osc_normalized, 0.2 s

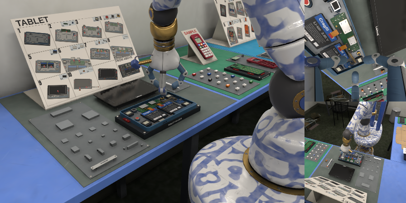R 475 -82 58, 11 -16 -98, 59 -79 20, 43, tips 0 -30 134, 25 15 133, -25 15 133. Base. Camera -84 497 419, 65 -61 -45, -68 -73 -1

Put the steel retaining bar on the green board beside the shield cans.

[-0.103, 0.312, -0.020, 0.016, 0.059, 0.235, 0.52, 0.000, 0.000, 0.000, -0.009, -0.002, 0.000, 0.009, -0.003, 0.000, 0.000, 0.000, 0.000]
